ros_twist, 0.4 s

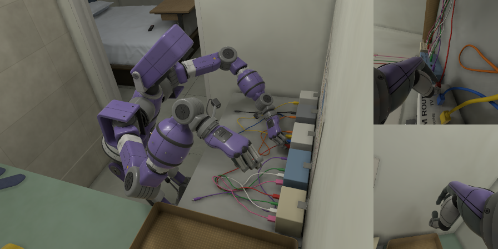R 606 -368 448, 46 -6 -89, 78 -45 43, 10, tips 17 29 107, 18 65 108, 7 43 74, -10 41 66. L 640 153 57, 69 -8 -72, 1 100 -10, 3, tips 13 -34 125, 17 -59 126, 7 -45 63, -10 -43 56. Base. Camera 724 -865 1015, -39 68 -62, 91 38 -15

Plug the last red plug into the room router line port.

right_twist: {linear: {x: 0.000, y: 0.000, z: 0.000}, angular: {x: 0.00, y: 0.00, z: 0.00}}
right_gripper: {position: 0.010}
right_thumb: {thumb_x: 0.000, thumb_y: 0.000, thumb_z: 0.000}
right_index: {index_x: 0.000, index_y: 0.000, index_z: 0.000}
right_middle: {middle_x: 0.000, middle_y: 0.000, middle_z: 0.000}
right_ring: {ring_x: 0.000, ring_y: 0.000, ring_z: 0.000}
left_twist: {linear: {x: 0.000, y: 0.000, z: 0.000}, angular: {x: 0.00, y: 0.00, z: 0.00}}
left_gripper: {position: 0.010}
left_thumb: {thumb_x: -0.001, thumb_y: 0.015, thumb_z: -0.001}
left_index: {index_x: -0.003, index_y: -0.018, index_z: -0.002}
left_middle: {middle_x: 0.000, middle_y: 0.000, middle_z: 0.006}
left_ring: {ring_x: 0.000, ring_y: 0.003, ring_z: 0.005}
cmd_vel: {linear: {x: 0.000, y: 0.000}, angular: {z: 0.000}}
